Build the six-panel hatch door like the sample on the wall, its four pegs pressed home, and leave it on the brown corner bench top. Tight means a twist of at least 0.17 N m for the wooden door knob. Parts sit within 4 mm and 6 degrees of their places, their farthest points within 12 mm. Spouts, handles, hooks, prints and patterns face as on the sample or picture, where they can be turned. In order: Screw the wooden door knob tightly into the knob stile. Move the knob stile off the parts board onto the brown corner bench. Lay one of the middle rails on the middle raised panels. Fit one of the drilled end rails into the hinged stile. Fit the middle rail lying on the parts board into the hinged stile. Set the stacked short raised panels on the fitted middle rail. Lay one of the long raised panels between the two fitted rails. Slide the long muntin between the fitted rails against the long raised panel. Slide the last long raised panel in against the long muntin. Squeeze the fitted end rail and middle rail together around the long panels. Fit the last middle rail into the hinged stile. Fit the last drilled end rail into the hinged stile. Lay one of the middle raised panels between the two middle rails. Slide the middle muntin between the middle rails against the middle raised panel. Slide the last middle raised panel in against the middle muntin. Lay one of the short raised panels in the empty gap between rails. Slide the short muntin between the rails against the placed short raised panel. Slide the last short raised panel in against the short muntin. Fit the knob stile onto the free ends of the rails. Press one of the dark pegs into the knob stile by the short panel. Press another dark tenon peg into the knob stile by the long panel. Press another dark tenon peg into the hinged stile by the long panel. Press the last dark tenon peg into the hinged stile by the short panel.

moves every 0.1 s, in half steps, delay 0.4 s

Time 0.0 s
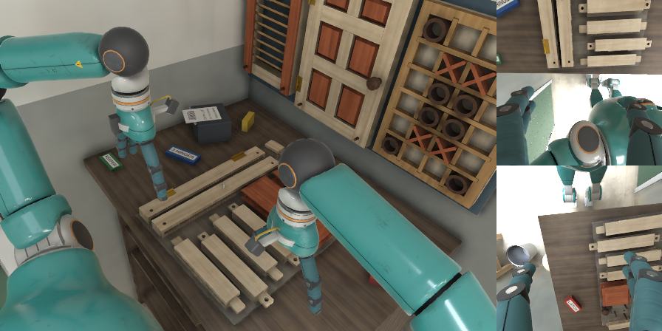C540 R522635342499600501439499579126t500425646i512574647m488574647e561591279 L456619384500600500561500421126t500575645i512426647m488426647e385584396

hold
B500500503
B501500513
B503500525
B505500538
B506500548
B507500558
B508500565
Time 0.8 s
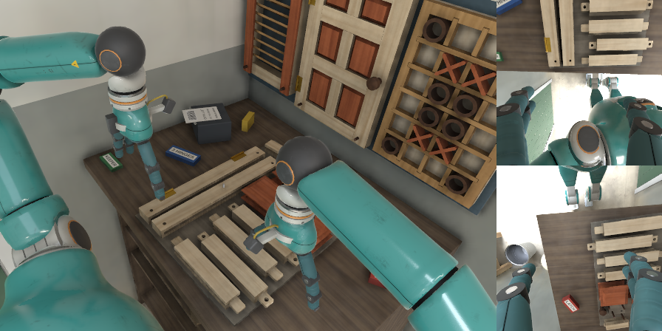C540 R521635344499600501437499578126t500425646i512574647m488574647e561591281 L454619384500600500563500423126t500575645i512426647m488426647e384584395

B508501570
B508501574
B509500575
B509500574
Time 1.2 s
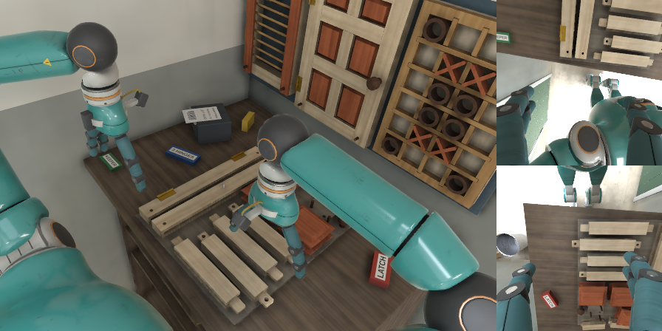C540 R514635357499600501426499567126t500425646i512574647m488574647e563591299 L441619387500600500575500434126t500575645i512426647m488426647e372584387

B508501571
B507501566
B507500559
B506500549
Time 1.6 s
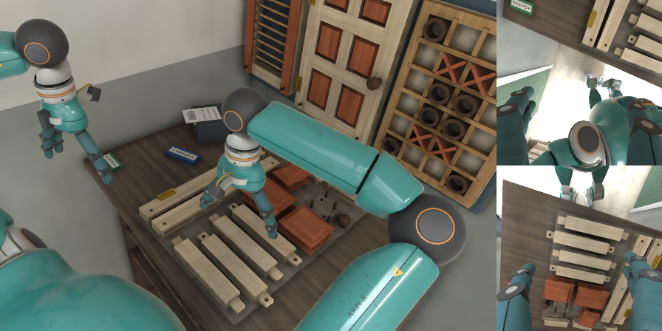C540 R500635374499600500412499548126t500425646i512574647m488574647e562591329 L423619386501600500588499452126t500575645i512426647m488426647e355584372

B505500539
B503500527
B501500515
hold
